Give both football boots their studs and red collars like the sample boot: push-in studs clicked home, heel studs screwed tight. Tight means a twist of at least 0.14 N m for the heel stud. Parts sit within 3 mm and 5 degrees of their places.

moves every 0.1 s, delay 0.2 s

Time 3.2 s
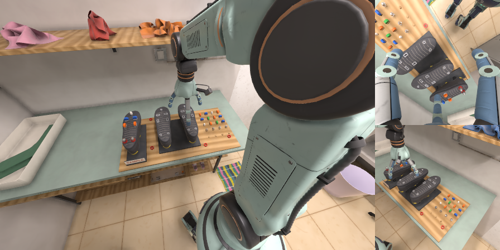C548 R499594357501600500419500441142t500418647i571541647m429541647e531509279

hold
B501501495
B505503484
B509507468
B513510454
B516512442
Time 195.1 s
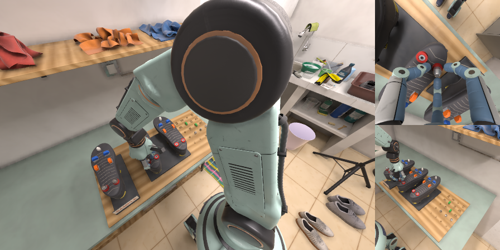C548 R454634317500600500450500413032t500476647i520512646m479512647e511514285

R500500500500442500500
R500500500500442500500
R500500500500442500500
R500500500500448500500
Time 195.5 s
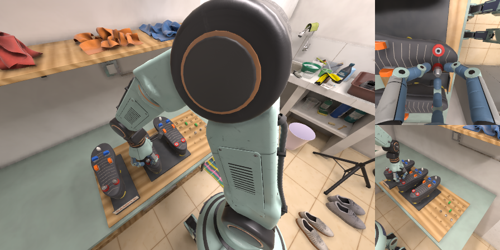C548 R454634317500600500536500407032t500476647i520512646m479512647e511514285

R500500500500469500500
R500500500500490500500
hold
hold
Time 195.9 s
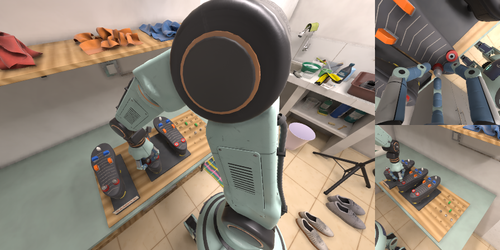C548 R454634317501600500577500436032t500476647i520512646m479512647e511514285

Rt500506500i497498501m505497500
R501499500
Rt500506499i496498500m505497499
Rt500506500i495497500m505497500
Rt500505500i495497500m505497500
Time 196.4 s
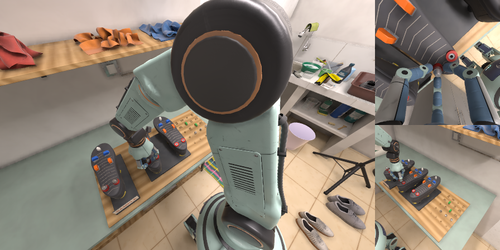C548 R454634317500600500576500435023t500481647i518510647m483510647e511514285

Rt500503500i495497500
Rt500499499i495497499
Rt500505498i496497498m505497498
Rt500510496i490494494m511494494
Rt500515493i485492490m516491490
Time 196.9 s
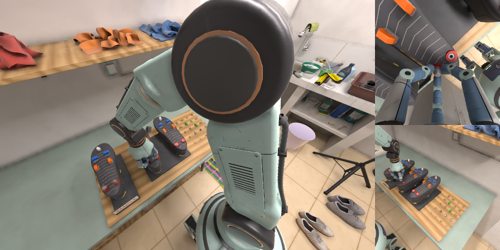C548 R454634317501600500576500435015t500484647i513507647m487507647e511514285

Rt500515493i484491490m517490489
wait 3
R500499500500505500500
R500499500500525500500
R501499500500545500500
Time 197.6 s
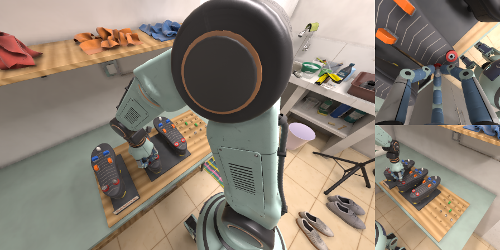C548 R454634317500600500576500435013t500485647i512507646m487507647e511514285

R501499500500553500500
R500500500500554500500
R500499500500555500500
R501499500500555500500
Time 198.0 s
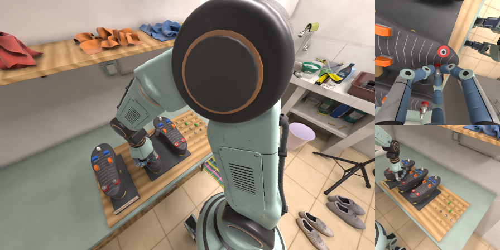C548 R454634317500600500519500402013t500486647i513507646m488508647e512514285

R501500500500555500500
R501500500500555500500
R500499500500555500500
R500499500500554500500
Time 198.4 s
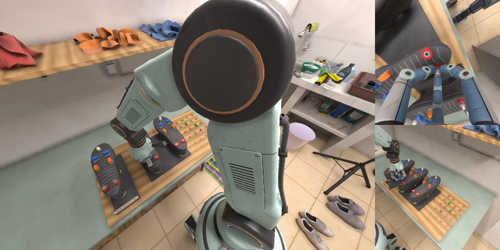C548 R454634317500600500440500420013t500486647i513507646m488508647e512514285

R500500500500555500500
R500500500500555500500m515488490
R500499500499554500500
R500499500500556500500
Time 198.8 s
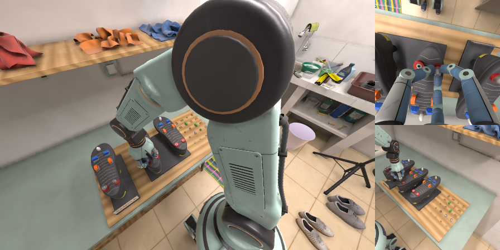C548 R454634317500600501400500491013t500486647i513507646m488508646e511514285

R500500500500555500500
R500500500500555501500
R500499500500555501500
R500500500500555500500
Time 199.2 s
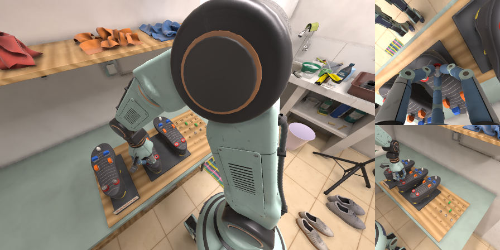C548 R454634317500600500427500568013t500486647i513507646m488507646e511514285

R500500500500555500500
R500499500500555500500
R500500500500554500500
R500500500500555500500
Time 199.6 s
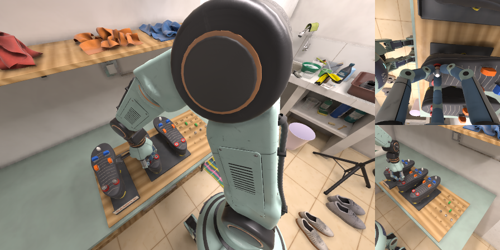C548 R454634317500600500501500600013t500486647i513507646m488507647e511514285

R500500500500555500500
R500500500500555500500
R500500500500555500500
R500500500500555500500
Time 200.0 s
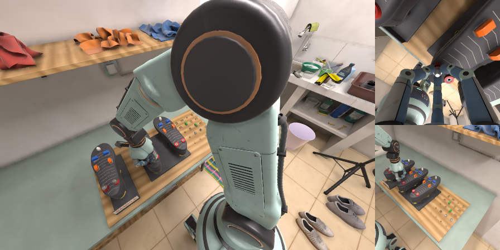C548 R454634317500600500575500566013t500486647i513507646m488507646e511514285

R501500500500555500500
R501500500500549500500
R500500500500530500500
hold
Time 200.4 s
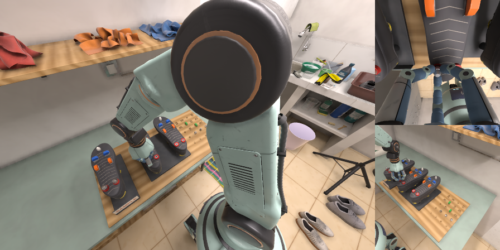C548 R454634317500600500599500489013t500486647i513507646m488507646e511514285

hold
Rt500513493i484493491m514488490
R500499500t500506497i492496496m507494496
Rt500499500i501500500m500501500
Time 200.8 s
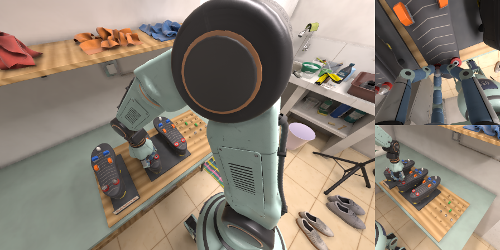C548 R454634317500600500596500473013t500486647i513507646m488507646e511514285

R501499500500496500500t500498500i502501500m498501500
R501500500500488500500t500496500i504502500m497502500
R500501500500469500500t500492500i507504500m493504500
R500501500501451500500t500491499m493504500
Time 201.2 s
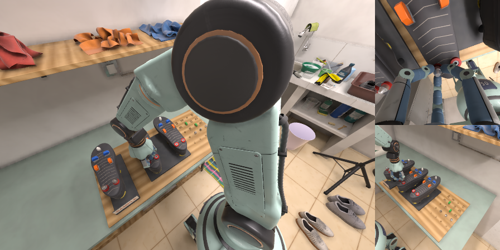C548 R454634317500600500597500478017t500483647i514508647m486508647e512514285

R500500500501444500500t500495500i504503500m495503500
R500499500500442500500t500499500
R500500500500442500500
R500500500500442500500
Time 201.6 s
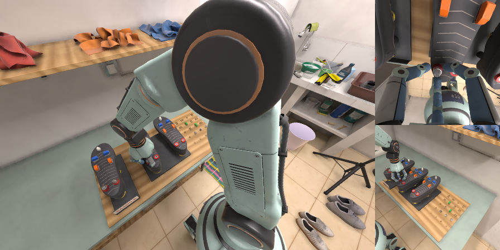C548 R454634317500600501587500549032t500475647i521512647m479512647e512514285

R500500500500442499500
R500500500500443499500
R500500500500443500500
R500500500500442500500
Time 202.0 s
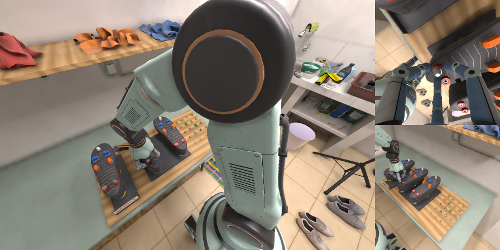C548 R454634317501600501518499598032t500476647i521512647m479512647e511514285

R500500500500442500500
R500500500500442500500
R500500500500442500500
R500500500500442499500
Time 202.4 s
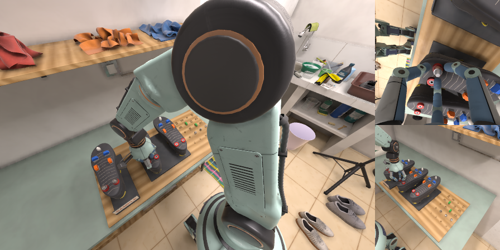C548 R454634317500600501435500576032t500476647i521512647m479512647e512514285

R500500500500442499500
R500500500500441500500
R500500500500442500500
R500500500500443500500
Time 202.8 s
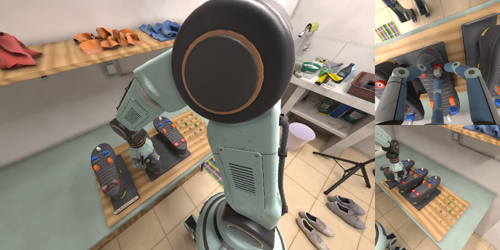C548 R454634317500600501400500496032t500476647i521512647m479512647e512514285

R500500500500441499500
R500500500500441499500
R500500500500442500500
R500500500500442500500
